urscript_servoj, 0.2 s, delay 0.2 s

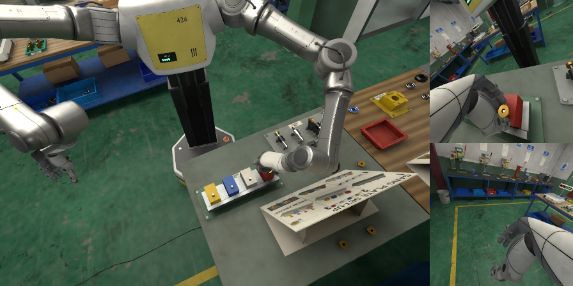R joints 116 72 -125 108 -93 90 -3, 541 -401 337, 35 -12 -93, -49 -87 -7, 51, tips 13 17 134, 26 84 135, 7 84 136, -11 43 71. L joints 61 56 -82 72 -56 77 65, 555 256 110, -1 2 -100, 65 76 1, 32, tips 15 -27 134, 25 -75 135, 7 -75 135, -11 -44 71. Torso joints 840. Base. Camera 886 42 880, -55 3 -84, 18 98 -9
servoj([2.0289, 1.2481, -2.1792, 1.8929, -1.6279, 1.5665, -0.0502]) # right
rq_move(130) # right
set_thumb([0.013, 0.017, 0.134]) # right
set_index([0.026, 0.084, 0.135]) # right
set_middle([0.007, 0.084, 0.136]) # right
set_ring([-0.011, 0.043, 0.071]) # right
servoj([1.0594, 0.9835, -1.4352, 1.2522, -0.9831, 1.3372, 1.1346]) # left
rq_move(176) # left
set_thumb([0.015, -0.027, 0.134]) # left
set_index([0.025, -0.075, 0.135]) # left
set_middle([0.007, -0.075, 0.135]) # left
set_ring([-0.011, -0.044, 0.071]) # left
set_torso([0.840])
set_base([0.000, 0.000, 0.0000])

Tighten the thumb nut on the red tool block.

servoj([2.0262, 1.2452, -2.1794, 1.8890, -1.6282, 1.5651, -0.0510]) # right
rq_move(131) # right
set_thumb([0.013, 0.018, 0.134]) # right
set_index([0.026, 0.085, 0.135]) # right
set_ring([-0.011, 0.044, 0.071]) # right
servoj([0.9693, 1.1160, -1.4020, 1.4251, -0.9237, 0.9759, 1.5200]) # left
rq_move(190) # left
set_thumb([0.015, -0.030, 0.134]) # left
set_index([0.025, -0.071, 0.135]) # left
set_middle([0.007, -0.071, 0.135]) # left
set_ring([-0.011, -0.044, 0.070]) # left
set_base([0.000, 0.000, -0.0001])
